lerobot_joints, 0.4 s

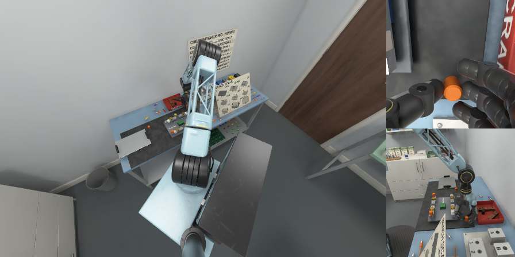R joints 70 62 21 86 -32 38 -3, 477 -624 51, 0 0 -100, 86 -52 0, 18, tips 0 -19 175, 30 16 177, 0 22 179, -30 14 177. Torso joints 628. Base. Camera -24 140 968, 28 -50 -82, -87 -49 0
{"j1.pos": 70.2, "j2.pos": 62.0, "j3.pos": 21.3, "j4.pos": 85.7, "j5.pos": -31.5, "j6.pos": 38.4, "j7.pos": -2.9, "grip.pos": 11, "thumb_x.pos": 0.0, "thumb_y.pos": -18.8, "thumb_z.pos": 175.2, "index_x.pos": 30.3, "index_y.pos": 16.2, "index_z.pos": 177.0, "middle_x.pos": 0.0, "middle_y.pos": 22.0, "middle_z.pos": 178.8, "ring_x.pos": -30.3, "ring_y.pos": 14.0, "ring_z.pos": 177.0, "t1.pos": 628.0, "forward.pos": 0.0, "left.pos": 0.0, "turn_left.pos": 0.0}

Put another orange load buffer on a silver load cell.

{"j1.pos": 68.4, "j2.pos": 52.9, "j3.pos": 17.4, "j4.pos": 94.7, "j5.pos": -24.3, "j6.pos": 36.1, "j7.pos": 17.9, "grip.pos": 2, "thumb_x.pos": 0.0, "thumb_y.pos": -13.8, "thumb_z.pos": 173.3, "index_x.pos": 30.3, "index_y.pos": 15.7, "index_z.pos": 176.8, "middle_x.pos": 0.0, "middle_y.pos": 13.6, "middle_z.pos": 176.2, "ring_x.pos": -30.3, "ring_y.pos": 13.3, "ring_z.pos": 176.9, "t1.pos": 628.2, "forward.pos": 0.1, "left.pos": -0.1, "turn_left.pos": 0.0}
